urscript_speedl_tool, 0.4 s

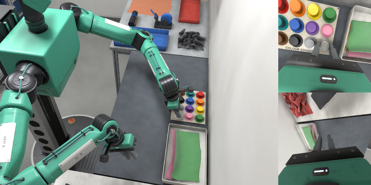R -34 940 493, 42 91 -7, -89 42 16, 20. L 198 1055 796, 34 94 -6, -18 0 -98, 31. Base. Camera 1092, 0 75 66, 100 0 0

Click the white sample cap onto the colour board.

speedl(in_tool([0.000, 0.000, 0.000, 0.00, 0.00, 0.00]), a=5) # right
rq_move(209) # right
speedl(in_tool([-0.007, 0.000, 0.017, 0.00, 0.00, 0.00]), a=5) # left
rq_move(196) # left
set_base([0.000, 0.000, 0.000])
